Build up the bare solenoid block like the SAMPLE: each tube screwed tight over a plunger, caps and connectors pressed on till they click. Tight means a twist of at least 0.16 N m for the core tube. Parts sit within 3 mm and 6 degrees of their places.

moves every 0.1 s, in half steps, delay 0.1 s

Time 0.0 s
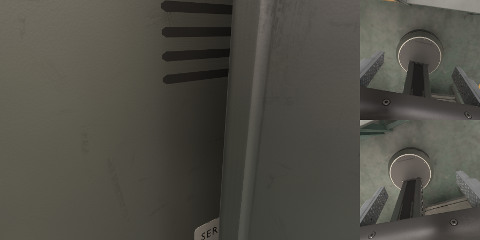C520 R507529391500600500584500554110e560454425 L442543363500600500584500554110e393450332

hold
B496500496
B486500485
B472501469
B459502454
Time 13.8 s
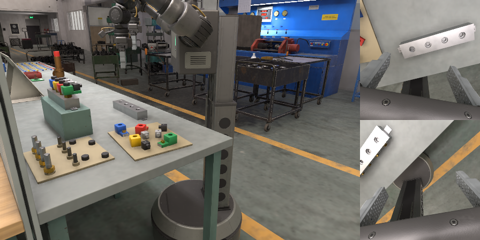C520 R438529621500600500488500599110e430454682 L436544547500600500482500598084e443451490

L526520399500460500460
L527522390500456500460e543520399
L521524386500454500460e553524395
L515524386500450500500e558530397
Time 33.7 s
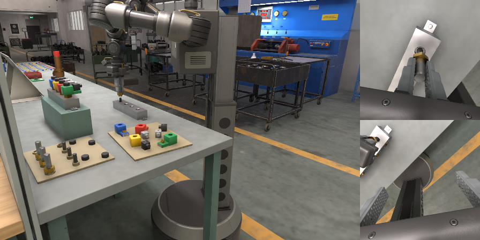C520 R438529620500600500488500599110e430454682 L421580582500600500562500578016e423488526

L502518499
L502522499
L502522499
L500518500
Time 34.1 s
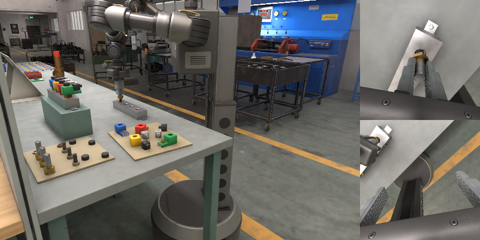C520 R438529620500600500488500599110e430454682 L421584581500600499562500578016e423491526

L500514500
L500510500500506500500
L500506500500544500500
L500502500500586500500e504482509
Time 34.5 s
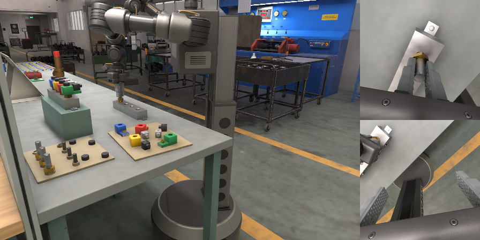C520 R438529620500600500488500599110e430454682 L421587581500600500563500578016e423493526

L502502499500612500500
L502502499500618500500
L502502499500618500500e507472512
L502502499500618500500
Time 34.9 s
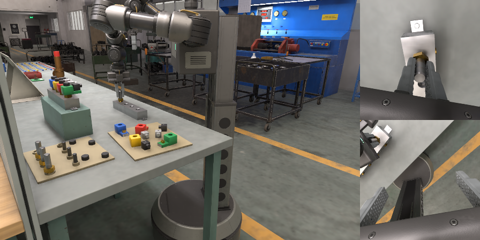C520 R438529620500600500488500599110e430454682 L421587582500600500597500523016e423489527

L502502499500618500500
L502502499500618500500e508472514
L502502499500618500500
L502502499500618500500
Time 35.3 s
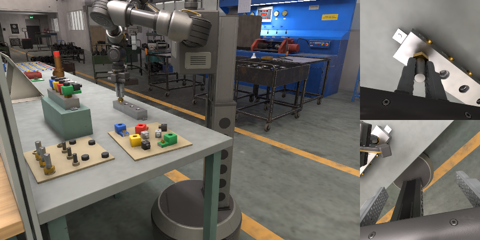C520 R438529620500600500488500599110e430454682 L421587582500600500579500439016e425482531

L502502499500618500500e506486509
L502502499500618500500e502496506
L502502499500618500500
L502502499500618500500e499500498
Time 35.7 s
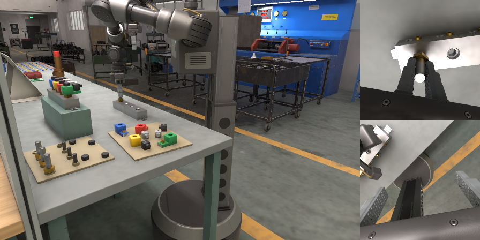C520 R438529620500600500488500599110e430454682 L421587581500600500521500402016e426480532

L502502499500618500500e500502500
L502502499500618500500e497510497
L502502499500618500500
L501502497500616500500e499502496
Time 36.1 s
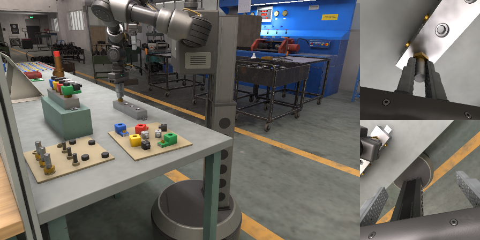C520 R438529620500600500488500599110e430454682 L421587581500600500436500423016e426480532

L501502497500616500500
L501502497500618500500e499504498
L501502497500618500500e499500498
L501502497500618500500e497510497
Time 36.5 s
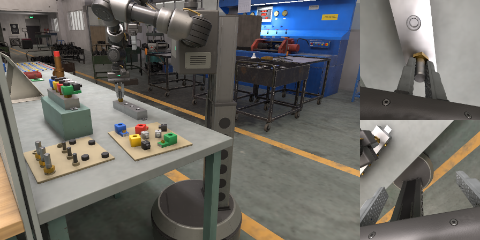C520 R438529621500600500488500599110e430454682 L421587581500600500402500482016e427479532

L501502497500618500500e498506501
L499502498500616500500
L500502500500616500500e500502500
L500502500500618500500
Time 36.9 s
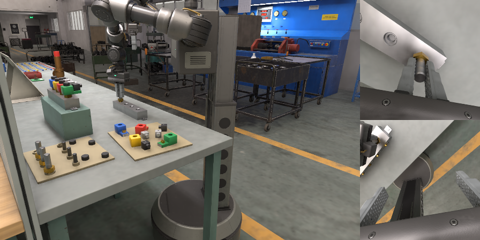C520 R438529620500600500488500599110e430454682 L421587581500600500418500558016e426480533

L500502500500618500500
L500502500500610500500
L500502500500574500500
hold
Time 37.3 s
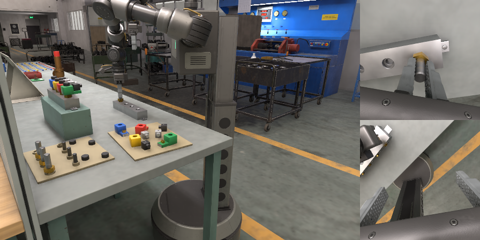C520 R438529620500600500488500599110e430454682 L421588581500600500483500599016e428477534

hold
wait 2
L500500500500500500500
hold
hold
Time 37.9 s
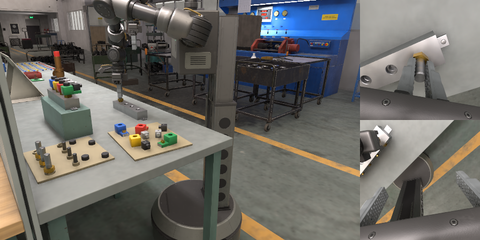C520 R438529620500600500488500599110e430454682 L421588581500600500498500600016e428477535

hold
L500500500500500500500
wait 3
L500500500500452500510
L500502500500406500500
L501502497500378500500
L501502497500376500500
